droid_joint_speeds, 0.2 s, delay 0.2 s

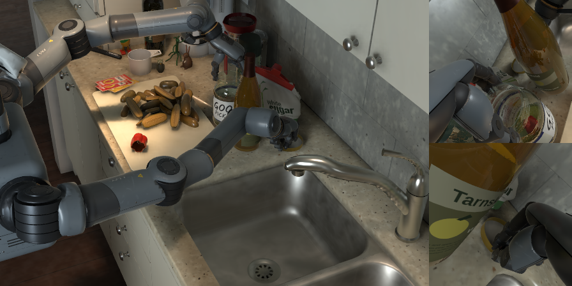R joints 81 10 -65 34 68 -38 13, 810 54 928, 17 11 -98, 85 49 20, 0, tips 17 40 123, 24 53 125, 6 54 124, -14 43 56. L joints 87 60 -70 67 106 -62 -14, 737 248 1063, 0 -1 -100, -79 61 -1, 69, tips 16 -2 124, 27 -88 125, 6 -87 125, -13 -42 57. Torso joints 601. Camera -5 -1255 2075, 33 73 -60, 91 -41 1

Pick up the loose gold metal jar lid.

[-0.01, 0.13, 0.01, 0.25, -0.10, -0.08, 0.15, 0.99, 0.000, 0.000, 0.000, 0.000, 0.000, 0.000, 0.000, 0.000, 0.000, 0.000, 0.000, 0.000, 0.08, 0.03, -0.02, 0.02, 0.03, -0.04, 0.03, 0.44, 0.000, 0.000, 0.000, 0.000, 0.000, 0.000, 0.000, 0.000, 0.000, 0.000, 0.000, 0.000, -0.003]
